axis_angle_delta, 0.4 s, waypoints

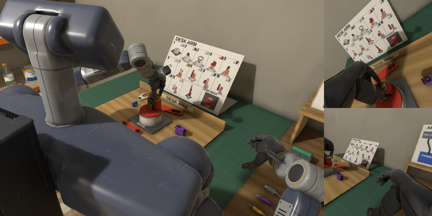R 382 -329 151, 29 53 -80, 94 -3 33, 68, tips 15 5 124, 24 89 125, 6 88 125, -10 40 66, -22 39 59. L 574 77 144, 0 1 -100, -100 9 0, 7, tips 16 -32 124, 15 -65 125, 7 -43 69, -10 -40 61, -21 -40 56. Base. Camera -221 -310 657, 76 35 -55, 43 -90 3

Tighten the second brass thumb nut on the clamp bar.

right position: 0.0 -0.1 0.0; rotation: 0.84 0.34 -0.43 0.1; gripper: 6.8; thumb: 0.0 0.0 0.0; index: 0.0 0.0 0.0; middle: 0.0 0.0 0.0; ring: 0.0 0.0 0.0; little: 0.0 0.0 -0.1
left position: 0.0 -0.2 0.0; rotation: -0.04 0.03 -1.00 2.2; gripper: 0.0; thumb: 0.1 -1.6 -0.5; index: 0.2 1.5 -0.4; middle: 0.0 0.0 -0.1; ring: 0.0 0.0 -0.2; little: 0.0 0.0 -0.1
base: 0.0 0.0 0.0
